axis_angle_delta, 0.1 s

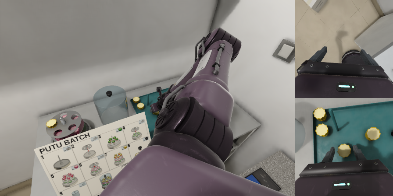R 278 -655 48, 38 -37 -85, -69 -73 0, 60. L 557 263 84, 10 0 -99, 0 -100 0, 110. Base. Head -66 45. Camera 87 -77 749, 28 -65 -70, -92 -40 0

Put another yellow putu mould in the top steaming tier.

right position: 0.0 0.0 -1.2; rotation: 0.10 0.06 -0.99 0.9
left position: 0.0 0.0 0.0
base: 0.0 0.0 0.0
